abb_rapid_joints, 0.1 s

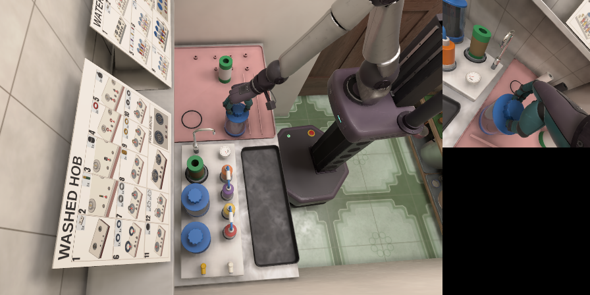R joints 8 28 3 123 3 -8 -4, 509 -27 959, 0 1 -100, 100 -9 0, 41, tips 15 17 124, 24 72 125, 6 73 125, -10 43 56, -22 42 51. Torso joints 747. Base. Camera 678 491 1881, -8 -37 -92, -99 14 3
MoveAbsJ [8.0,27.9,2.6,122.9,2.9,-7.8,-3.8], vmax, fine, tool0;
g_MoveTo 40.8;
Set_thumb [14.6,16.9,124.4];
Set_index [23.9,72.3,125.3];
Set_middle [6.1,73.1,125.4];
Set_ring [-9.9,43.2,55.9];
Set_little [-22.1,42.1,50.8];
Set_torso [746.6];
Set_base [0.0,0.0,0.0];

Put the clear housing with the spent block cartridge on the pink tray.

MoveAbsJ [5.7,23.4,0.5,122.7,4.1,-3.2,-3.7], vmax, fine, tool0;
g_MoveTo 45.3;
Set_thumb [14.6,13.9,124.3];
Set_index [23.8,76.3,125.3];
Set_middle [5.1,77.1,125.4];
Set_ring [-10.2,42.7,55.8];
Set_little [-21.7,42.1,50.7];
Set_base [0.2,0.0,0.0];
